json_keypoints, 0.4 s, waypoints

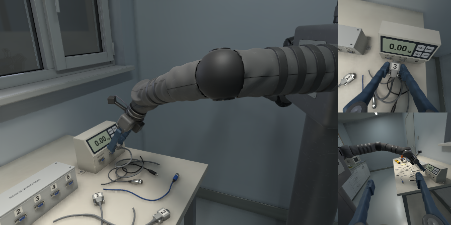R 355 -243 1091, 32 94 -10, 94 -33 -3, 124. L 744 51 903, 56 -17 -81, -29 -96 0, 30. Camera 436 782 1290, 13 -94 -33, -99 -13 -3
{"right": {"points": [316.4, -356.1, 1103.1, 287.3, -219.6, 1093.1, 423.2, -266.9, 1088.3]}, "left": {"points": [676.6, 70.8, 1000.7, 736.5, 26.7, 903.3, 751.1, 74.8, 903.4]}}

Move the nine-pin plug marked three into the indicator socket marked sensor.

{"right": {"points": [316.6, -355.9, 1103.1, 287.4, -219.3, 1093.1, 423.4, -266.6, 1088.2]}, "left": {"points": [693.3, 93.4, 951.8, 757.5, 63.4, 854.5, 763.3, 82.6, 854.5]}}
